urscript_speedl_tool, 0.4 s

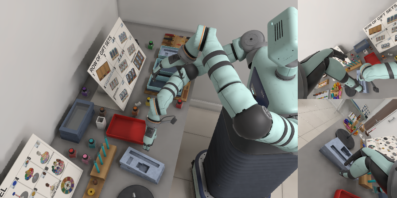R -1 1064 551, -1 100 1, -46 1 -89, 8, tips 13 24 105, 13 54 106, 5 36 62. L 67 708 642, 0 100 0, 100 0 4, 81, tips 13 10 103, 18 -89 104, 3 -90 105. Base. Camera 1142, 0 79 61, 100 0 0

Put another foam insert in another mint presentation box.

speedl(in_tool([0.028, 0.137, 0.020, 0.01, 0.04, 0.05]), a=5) # right
rq_move(228) # right
set_thumb([0.000, 0.000, 0.000]) # right
set_index([0.000, 0.000, 0.000]) # right
set_middle([0.000, 0.000, 0.000]) # right
speedl(in_tool([-0.002, 0.000, 0.000, 0.00, 0.00, 0.00]), a=5) # left
rq_move(0) # left
set_thumb([0.000, 0.000, 0.000]) # left
set_index([0.000, 0.000, 0.000]) # left
set_middle([0.000, 0.000, 0.000]) # left
set_base([0.000, 0.000, 0.000])
